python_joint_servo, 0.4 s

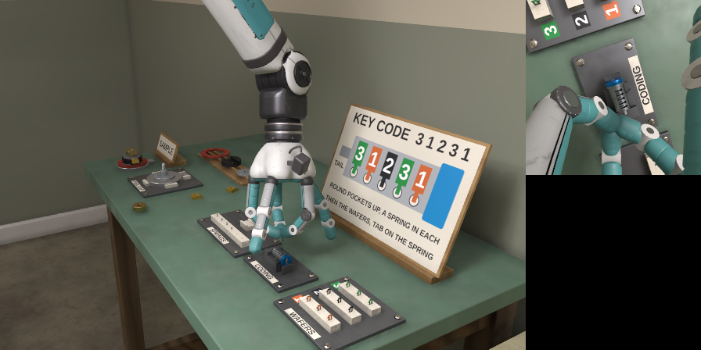R joints 4 66 76 -20 50 -91, 630 -108 49, -20 -24 -95, -21 96 -20, 0, tips 0 -5 132, 98 -32 141, 5 5 134, -6 4 133, -89 -29 145. Torso joints 807. Base. Camera 173 -657 426, 57 74 -36, 80 -61 0
arm.servo_j([0.076, 1.146, 1.329, -0.343, 0.877, -1.589])
arm.gripper.move(0.000)
arm.move_thumb(0.000, -0.005, 0.132)
arm.move_index(0.098, -0.032, 0.141)
arm.move_middle(0.005, 0.005, 0.134)
arm.move_ring(-0.006, 0.004, 0.133)
arm.move_little(-0.089, -0.029, 0.145)
torso.move(0.807)
base.move(0.000, 0.000, 0.000)

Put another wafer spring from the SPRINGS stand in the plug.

arm.servo_j([0.086, 1.117, 1.385, -0.330, 0.814, -1.673])
arm.gripper.move(0.001)
arm.move_thumb(0.000, 0.009, 0.120)
arm.move_index(0.100, -0.032, 0.141)
arm.move_middle(-0.005, -0.007, 0.121)
arm.move_ring(0.005, -0.007, 0.120)
